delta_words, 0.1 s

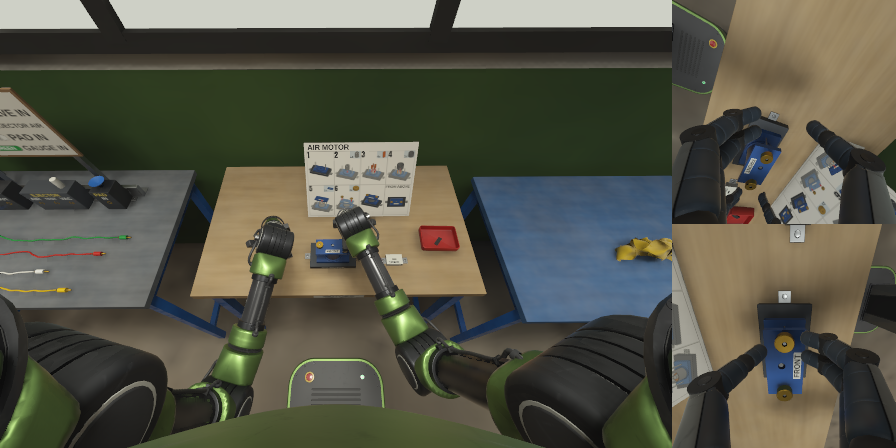R 38 803 431, 1 100 1, 10 0 -100, 36, tips 0 -27 145, 12 26 146, -12 26 146. L -173 763 395, -1 99 17, -38 -16 91, 49, tips 0 34 146, 12 -33 146, -12 -33 147. Base. Head 0 58. Camera 927, 0 85 53, 100 0 0

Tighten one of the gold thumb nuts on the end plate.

R left 4 down 16 away 1 ccw 1 close 1t500500500i500499500m500500500 L left 58 up 12 near 19 tipaway 5 ccw 2 open 1t500500500i500500500m500500500 B500500500
